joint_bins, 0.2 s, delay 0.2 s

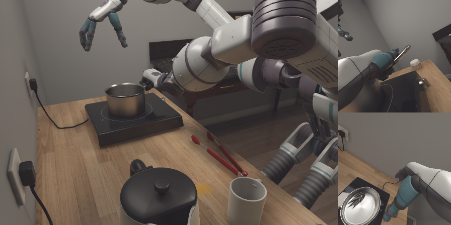R joints 14 128 37 99 107 -63 33, 742 -368 322, 0 0 -100, 100 0 0, 119, tips 21 -14 152, 30 130 154, 6 130 155. L joints 156 7 -120 112 154 20 -31, 583 -363 104, 10 -58 -81, -25 77 -59, 0, tips 80 -121 96, 32 -57 100, 8 -51 89. Torso joints 313. Camera 937 610 489, -38 -82 -43, -90 43 -1

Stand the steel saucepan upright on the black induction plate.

128 128 128 128 128 128 128 255 128 128 128 128 128 128 128 128 128 121 130 131 127 125 128 130 0 128 128 128 128 126 132 127 127 133 128
